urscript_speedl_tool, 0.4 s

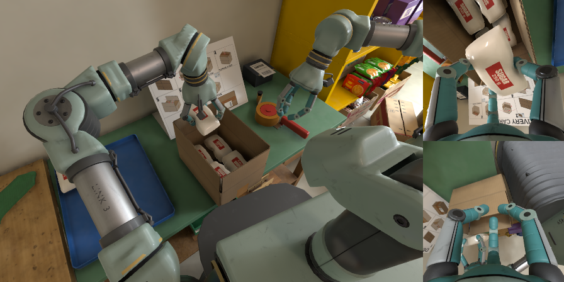R 215 476 491, -35 91 -24, -13 -30 -94, 20, tips 0 -18 146, 16 9 147, -15 9 147. L -30 482 494, 9 98 16, -81 17 -57, 62, tips 0 43 147, 31 -20 147, -32 -20 147. Base. Camera 733, -1 78 63, 100 2 0

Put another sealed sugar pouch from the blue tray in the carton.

speedl(in_tool([0.001, 0.000, 0.000, 0.00, 0.00, 0.00]), a=5) # right
rq_move(220) # right
set_thumb([0.000, 0.000, 0.000]) # right
set_index([0.000, 0.000, 0.000]) # right
set_middle([0.000, 0.000, 0.000]) # right
speedl(in_tool([0.017, -0.071, 0.013, 0.02, -0.01, -0.01]), a=5) # left
rq_move(170) # left
set_thumb([0.000, 0.000, 0.000]) # left
set_index([0.000, 0.000, 0.000]) # left
set_middle([0.000, 0.000, 0.000]) # left
set_base([0.000, 0.000, 0.000])
